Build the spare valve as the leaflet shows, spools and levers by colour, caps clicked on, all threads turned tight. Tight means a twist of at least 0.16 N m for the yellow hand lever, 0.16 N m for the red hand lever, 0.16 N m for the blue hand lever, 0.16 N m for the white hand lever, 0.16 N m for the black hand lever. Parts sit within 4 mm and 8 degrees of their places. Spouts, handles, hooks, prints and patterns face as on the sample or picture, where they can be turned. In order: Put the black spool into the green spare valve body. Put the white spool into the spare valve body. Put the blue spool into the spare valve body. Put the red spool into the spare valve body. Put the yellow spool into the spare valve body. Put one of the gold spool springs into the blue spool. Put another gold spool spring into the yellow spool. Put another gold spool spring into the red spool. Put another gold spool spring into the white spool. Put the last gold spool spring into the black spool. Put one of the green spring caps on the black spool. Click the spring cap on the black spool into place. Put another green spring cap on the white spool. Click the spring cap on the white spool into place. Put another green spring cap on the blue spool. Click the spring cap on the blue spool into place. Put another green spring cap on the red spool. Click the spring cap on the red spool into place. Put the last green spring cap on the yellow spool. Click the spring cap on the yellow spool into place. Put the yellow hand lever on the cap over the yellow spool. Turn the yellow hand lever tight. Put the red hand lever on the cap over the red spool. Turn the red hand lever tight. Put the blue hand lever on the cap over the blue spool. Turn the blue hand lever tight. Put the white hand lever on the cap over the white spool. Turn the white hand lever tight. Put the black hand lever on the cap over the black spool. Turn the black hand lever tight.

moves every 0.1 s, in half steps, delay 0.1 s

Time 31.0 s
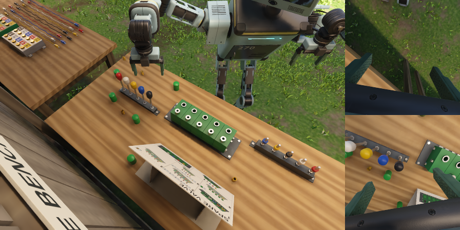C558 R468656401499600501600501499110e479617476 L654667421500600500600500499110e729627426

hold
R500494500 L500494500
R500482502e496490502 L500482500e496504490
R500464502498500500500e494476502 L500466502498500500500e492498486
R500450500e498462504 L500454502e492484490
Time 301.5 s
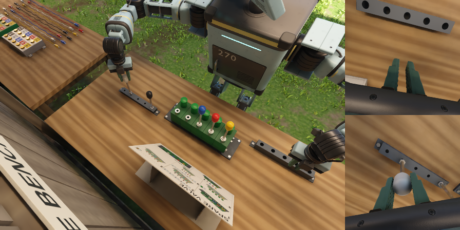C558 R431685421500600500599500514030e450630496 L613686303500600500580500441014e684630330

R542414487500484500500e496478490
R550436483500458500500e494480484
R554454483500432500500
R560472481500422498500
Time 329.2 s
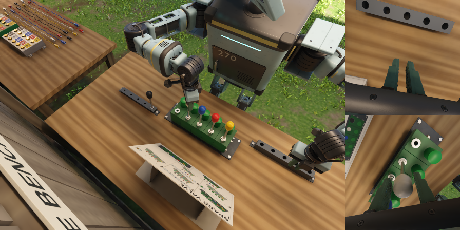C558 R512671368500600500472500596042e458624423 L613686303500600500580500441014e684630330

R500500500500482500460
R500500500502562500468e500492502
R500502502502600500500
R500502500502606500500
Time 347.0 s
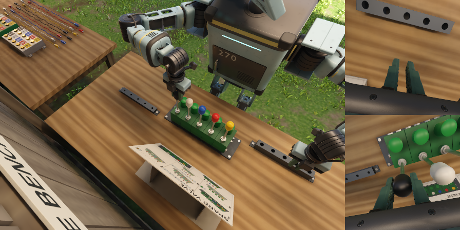C558 R499670378500600500561500420030e451623437 L613686303500600500580500441014e684630330

R494498498502616500500
R494498498502616500500e500488502
R494498498504616502500
R494498498504608502500
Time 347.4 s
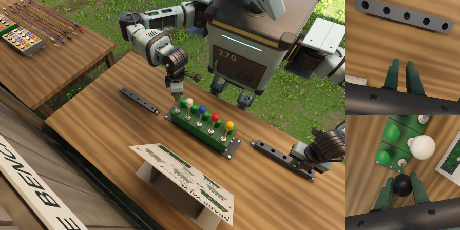C558 R499670378501600499480499402030e450622438 L613686303500600500580500441014e684630330

R494498500504568500500
R494498500502526500500
hold
hold
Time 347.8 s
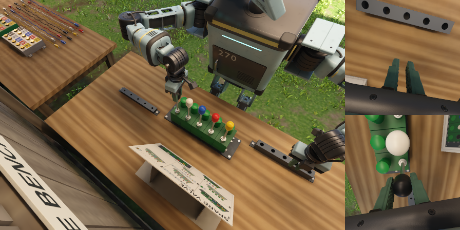C558 R499670378500600499451499413030e450622438 L613686303500600500580500441014e684630330

R494498500502452500512
R494498500500402502500e500500498
R496498500500384502500
R502500500500384500500
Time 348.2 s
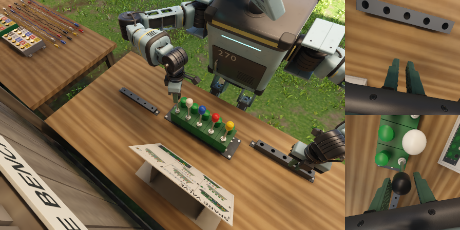C558 R498670378500600499507499400042e450622438 L613686303500600500580500441014e684630330

R502500498498384500500
R500502500498384500500e500504500
R500500502498384500500
R500500500498382500500
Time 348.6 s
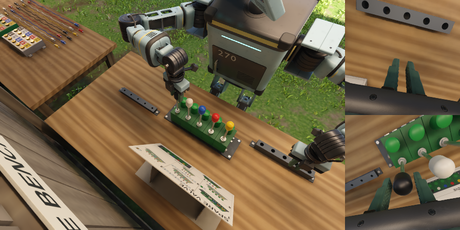C558 R499670378500600499574499432042e450623438 L613686303500600500580500441014e684630330

R500500500498384500500
R500500500498384500500e502502498
R500500500498384502500
R500500500498384502500
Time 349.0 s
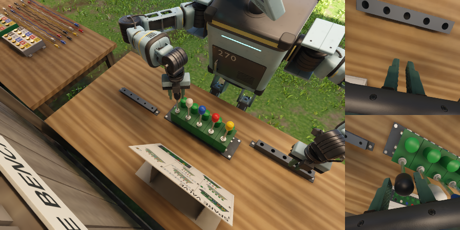C558 R498670378500600499597500524042e450625437 L613686303500600500580500441014e684630330

R502502500498384500500
R500500500498384500500e500502498
R500500500498384500500
R500500500498384500500
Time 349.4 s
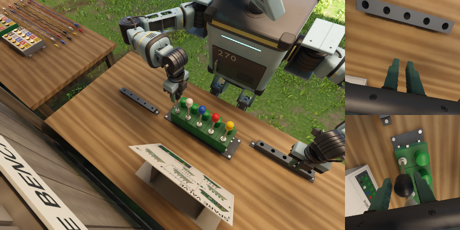C558 R499670378500600499553500585042e450626437 L613686303500600500580500441014e684630330

R500500500498384502500e502502498
R500500500498384502500
R500498500498384500500
R500500500498384500500e500504500
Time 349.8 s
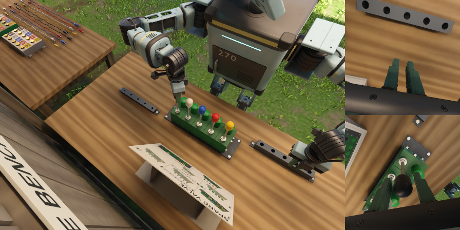C558 R499670378500600500459500591042e451628437 L613686303500600500580500441014e684630330

R500500500498382500500
R500500500498384500500
R500502500498384500500e500502500
R498500500498398500460
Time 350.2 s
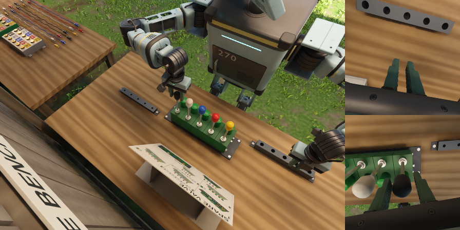C558 R499670378500600500407500537042e451628437 L613686303500600500580500441014e684630330

R498500500500480500460
R500500500502568500461
R496500500502606500500
R496500500502614502500e498492502
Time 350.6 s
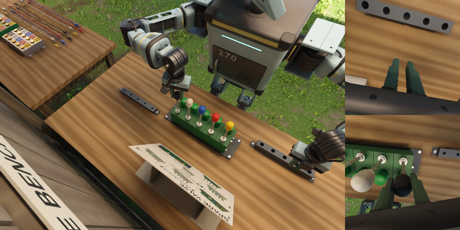C558 R499670378501600500413501549030e451629437 L613686303500600500580500441014e684630330

R496500500502616502500
R496500500502616502500
R496500500504616500500e500492500
R496500500504616500500
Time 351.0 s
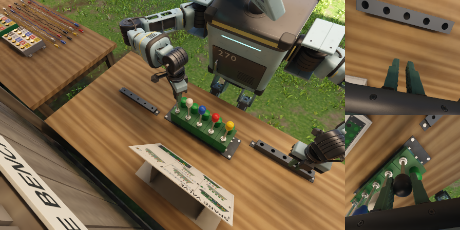C558 R499670378501600498470502595030e450628437 L613686303500600500580500441014e684630330

R498500500506618500500
R496500500506616500500
R496500500506614500500e502488498
R496500498504616500500
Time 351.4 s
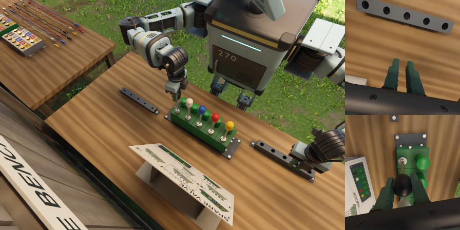C558 R499670378500600499553501585030e450627437 L613686303500600500580500441014e684630330

R498500498504616500500
R496500498504614498500
R496500498502616498500e498492502
R496500498502616498500
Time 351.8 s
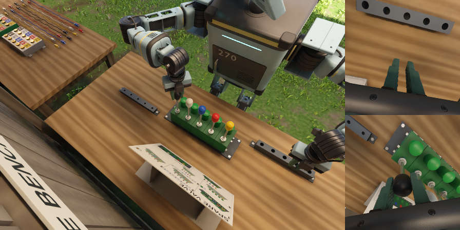C558 R499670378500600500599500516030e451626437 L613686303500600500580500441014e684630330

R496500498502618498500
R496500498502618498500
R496500498500616500500e500490504
R496500498500614500500
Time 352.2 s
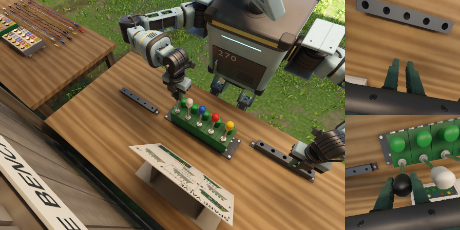C558 R499670378501600500576500435030e450625437 L613686303500600500580500441014e684630330

R494500498502614500500
R494500498502614500500e500490502
R494500498502616502500
R494500498504610502500
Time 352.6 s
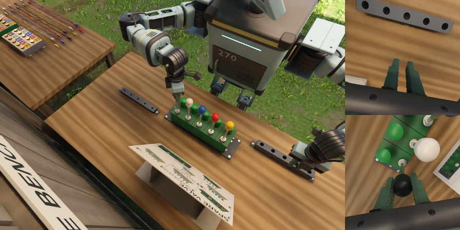C558 R499670378501600499501499400030e450623438 L613686303500600500580500441014e684630330

R494500500504570500500
hold
hold
hold
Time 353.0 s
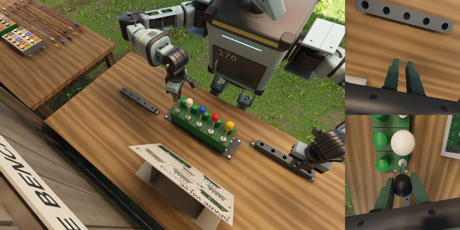C558 R499670378501600499461499408030e450622438 L613686303500600500580500441014e684630330

R494500500502452502512
R494500500500404502500e502500496
R498500500500384500500
R502498500500382500500
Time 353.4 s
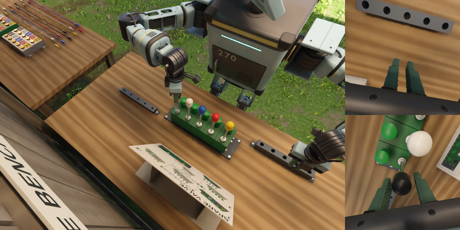C558 R498670378500600499506499400042e450622438 L613686303500600500580500441014e684630330

R502500500498382500500
R500500500498382500500e500502500
R500500500498384500500
R500500500498384500500
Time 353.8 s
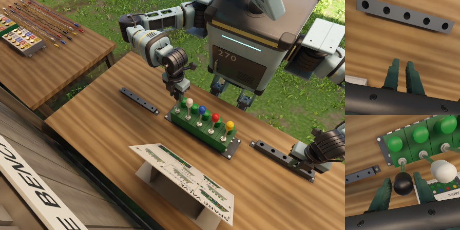C558 R499670378501600499587499450042e450624438 L613686303500600500580500441014e684630330

R500502500498382502500
R500500500498382502500e500502498
R502500500498382500500
R500500500498384500500
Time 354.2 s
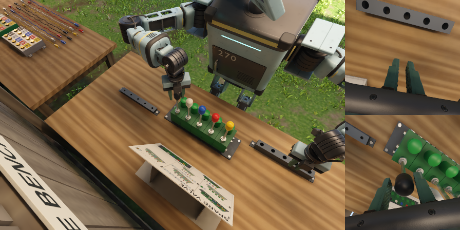C558 R499670378500600499597500526042e450625437 L613686303500600500580500441014e684630330

R500500500498384500500e502502498
R500500500498382500500
R500500500498382500500
R500502500498382502500
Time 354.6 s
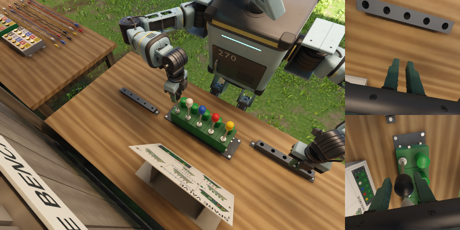C558 R499670378501600500542500591042e450626437 L613686303500600500580500441014e684630330

R500500500498384502500e500500498
R500500500498384500500
R500500500498382500500
R500500500498382500500e500502500
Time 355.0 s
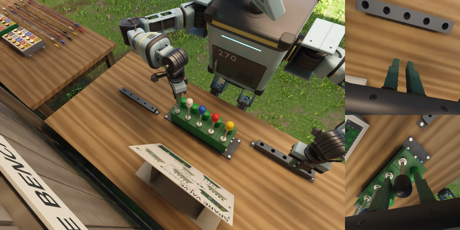C558 R499670378500600500456500590042e451627437 L613686303500600500580500441014e684630330

R500500500498384500500
R500500500498384500500
R500500500498382500500
R500500500498400500460e500500500
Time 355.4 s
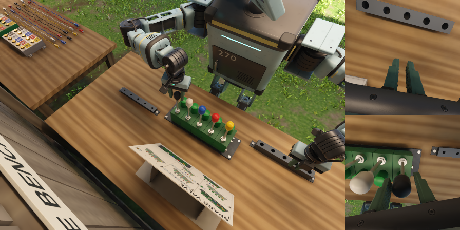C558 R499670378500600500401500512042e451629437 L613686303500600500580500441014e684630330

R500500500500480500460
R500500500502568500461
R496500500502608500500
R496500500502616500500e500492502
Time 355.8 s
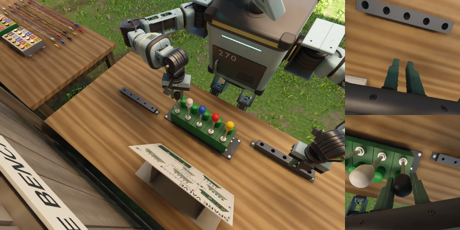C558 R499670378501600500404501528030e451629437 L613686303500600500580500441014e684630330

R496500500502616500500
R496500500502618502500
R496500500504616502500
R496500500504618500500e500490500
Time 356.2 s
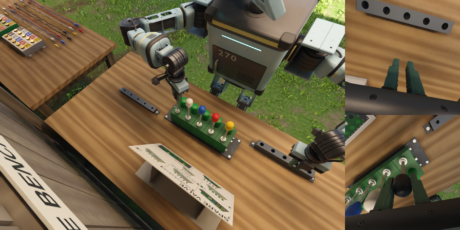C558 R499670378501600499458501591030e450628437 L613686303500600500580500441014e684630330

R496500500504616500500
R496500500504616500500
R496500500506616500500
R496500500506618500500e502490496
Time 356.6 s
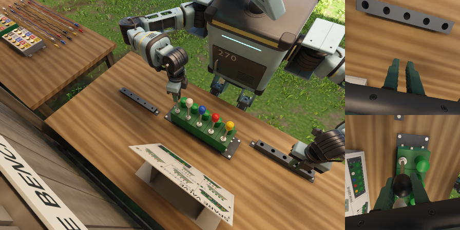C558 R499670378501600498542502591030e450627438 L613686303500600500580500441014e684630330

R496500498504616500500
R496500498504616498500
R496500498504618498500
R496500498504618498500e500490500
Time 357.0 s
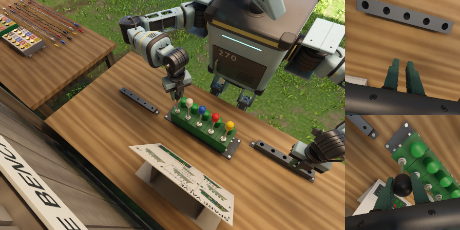C558 R499670378500600499599500516030e451626437 L613686303500600500580500441014e684630330

R496500498502618498500
R496500498502618500500
R496500498502616500500
R496500498502616500500e498490504
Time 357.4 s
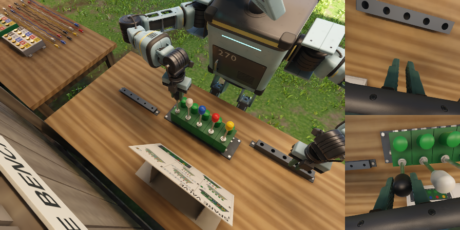C558 R499670378500600500582500443030e451625437 L613686303500600500580500441014e684630330

R496500498502616500500
R496500498502618500500
R496500498502618502500
R494500498502608502500e500488500
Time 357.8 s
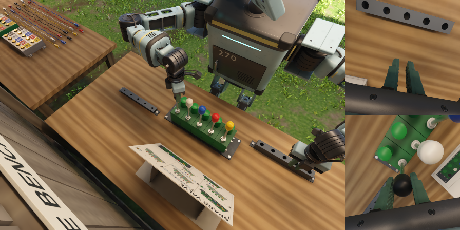C558 R499671378501600499499499400030e450623438 L613686303500600500580500441014e684630330

R494500500502568500500
R496500500502526500500
hold
hold
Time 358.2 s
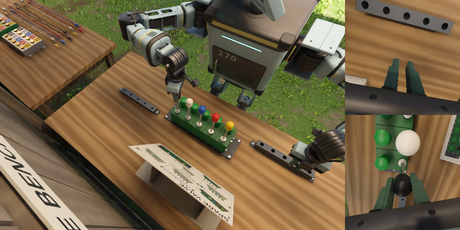C558 R499671378501600498470499405030e450622438 L613686303500600500580500441014e684631330

R496500500502452502512
R496500500502402502500
R498500500500382500500
R500500498498382500500e500502500
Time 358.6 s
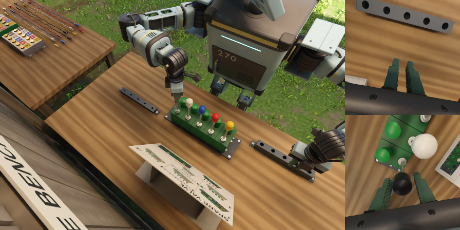C558 R499670378500600499526499404042e450624438 L613686303500600500580500441014e684631330

R500500500498382500500
R500500500498384500500
R500500500498384500500
R500500500498384502500e502502498
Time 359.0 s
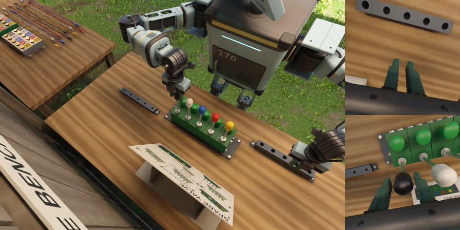C558 R499670378501600499591499459042e450625438 L613686303500600500580500441014e684630330

R500500500498382502500
R502500500498382500500
R500502500500382500500
R500500500498384500500e500500498
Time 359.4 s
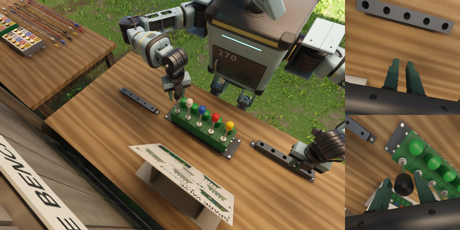C558 R499671378501600500594500535042e450626437 L613686303500600500580500441014e684630330

R500500500498384500500
R500500500498382500500
R500500500498382500500
R500500500498382500500e500500500
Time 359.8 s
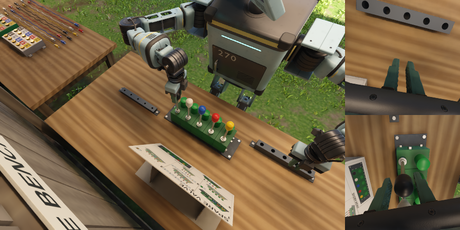C558 R499671378501600500521500598042e451628437 L613686303500600500580500441014e684630330

R500500500496384500500
R500500500496384500500
R500500500498382500500
R500500500498384500500e500500500
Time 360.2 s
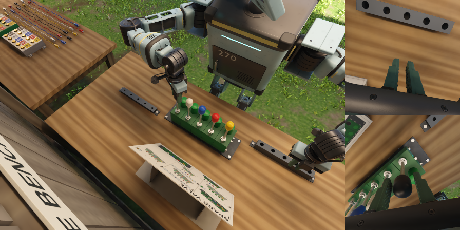C558 R499670378501600499448501585042e450628437 L613686303500600500580500441014e684630330

R500500500498382502500
R500500500498382502500
R500500500498382500500
R500500500498400500460e500500502
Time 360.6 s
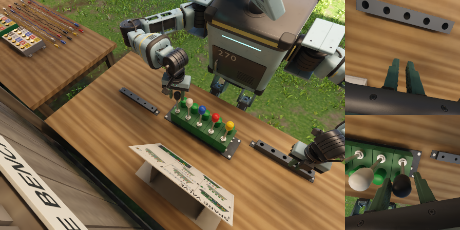C558 R499671378500600500401500513042e451629436 L613686303500600500580500441014e684630330

R500500500500480500460
R500500500502568500460
R496500500502610500500
R496500500502616500500e498494504
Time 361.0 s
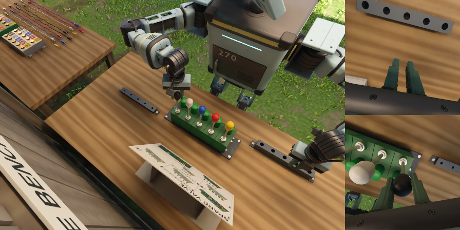C558 R499670378500600500404500527030e451629437 L613686303500600500580500441014e684630330

R496500500502616500500
R496500500502616500500
R496500500502618500500e500492500
R496500500502618500500
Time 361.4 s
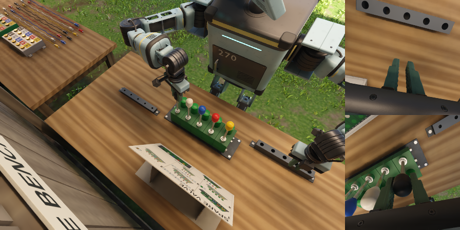C558 R499670378501600499449501586030e451628437 L613686303500600500580500441014e684630330

R496500500504618502500
R496500500504618500500
R496500500504616500500e500490500
R496500500506616500500
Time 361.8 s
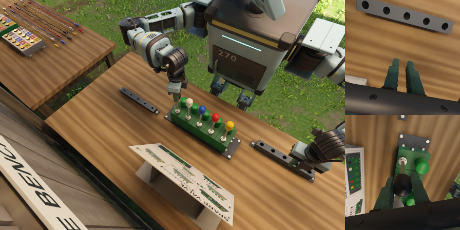C558 R499671378501600498533502594030e450628438 L613686303500600500580500441014e684630330

R496500500506616500500
R496500498504616498500
R496500498504616498500e500492500
R496500498504618498500
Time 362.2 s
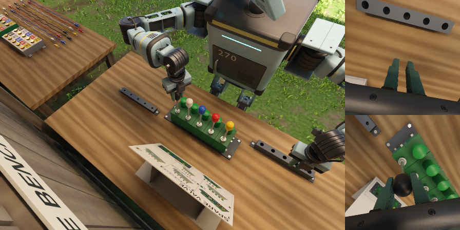C558 R499671378500600499593501537030e450626437 L613686303500600500580500441014e684630330

R496500498502618498500
R496500498502618498500
R496500498502618498500e498490504
R496500498500616500500
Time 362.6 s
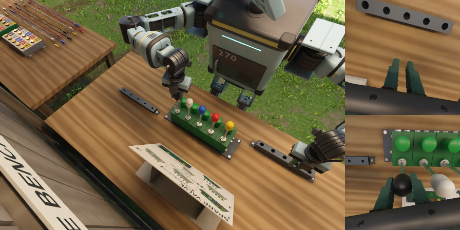C558 R499671378500600500583500444030e450624437 L613686303500600500580500441014e684630330

R496500498500618500500
R496500498502616500500
R496500498502618500500
R496500498502610500500e500488502
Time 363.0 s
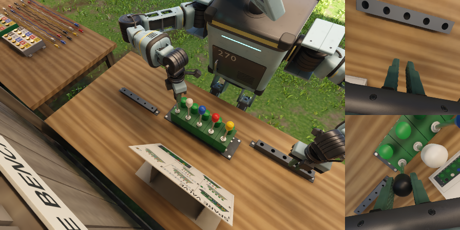C558 R499671378501600499522499402030e450624437 L613686303500600500580500441014e684630330

R498500500502572500500
hold
R500500498
R500500498500504500500
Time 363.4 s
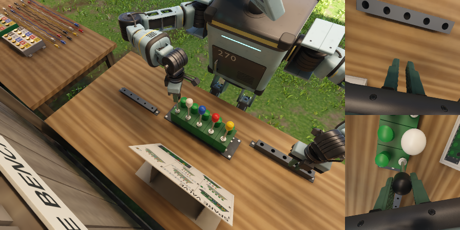C558 R499671378500600500481500402030e450622438 L613686303500600500580500441014e684630330

hold
hold
R500500498500504500512
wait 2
R500500500500500500500
